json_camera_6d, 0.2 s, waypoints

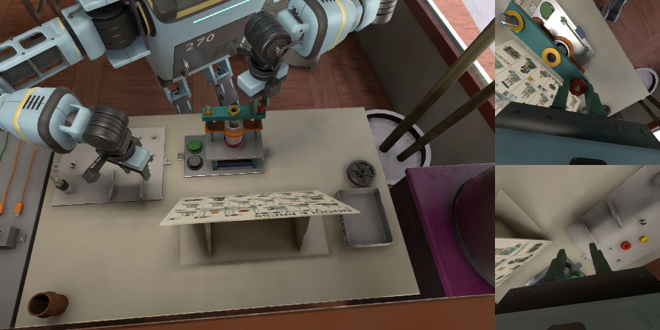R -287 19 784, -3 44 90, -93 -33 13, 44. L 31 -152 761, -4 44 90, 77 -55 31, 29. Base. Camera 866, 4 -44 -90
{"right": {"position": [-0.287, 0.019, 0.784], "rotation": [-0.354, 0.835, -0.421, -0.935, -0.332, 0.126], "gripper": 0.044}, "left": {"position": [0.031, -0.152, 0.761], "rotation": [-0.633, -0.704, 0.324, 0.774, -0.555, 0.306], "gripper": 0.029}, "base": [0.000, 0.000, 0.000]}

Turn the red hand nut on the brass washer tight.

{"right": {"position": [-0.287, 0.019, 0.784], "rotation": [-0.354, 0.835, -0.421, -0.935, -0.333, 0.126], "gripper": 0.044}, "left": {"position": [0.030, -0.152, 0.761], "rotation": [0.177, -0.876, 0.448, 0.984, 0.173, -0.050], "gripper": 0.000}, "base": [0.000, 0.000, 0.001]}
